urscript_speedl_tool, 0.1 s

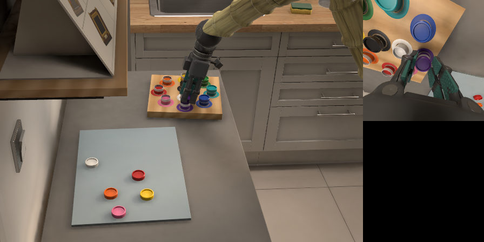R 53 895 1472, -24 97 -1, 6 1 -100, 36. Camera 1833, 2 56 83, 100 -3 0

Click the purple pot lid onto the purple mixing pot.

speedl(in_tool([-0.018, -0.008, 0.029, 0.00, 0.00, 0.00]), a=5)
rq_move(194)
